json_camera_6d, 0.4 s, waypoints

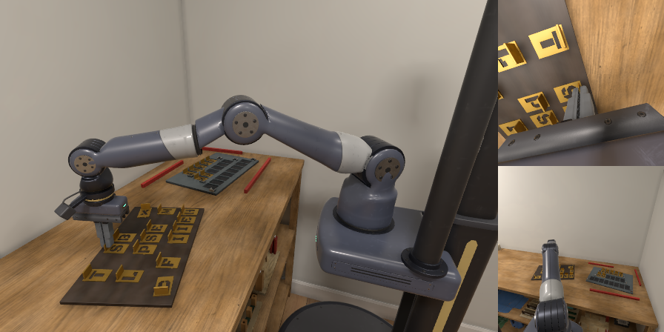R -352 187 676, -5 92 39, -100 -6 1, 2. Base. Camera 468, 1 -92 -39
{"arm": {"position": [-0.352, 0.187, 0.676], "rotation": [-0.030, 0.391, -0.920, -0.998, -0.062, 0.006], "gripper": 0.002}, "base": [0.000, 0.000, 0.000]}

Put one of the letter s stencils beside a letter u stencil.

{"arm": {"position": [-0.346, 0.149, 0.676], "rotation": [-0.039, 0.391, -0.920, -0.998, -0.068, 0.013], "gripper": 0.000}, "base": [0.000, 0.000, 0.000]}
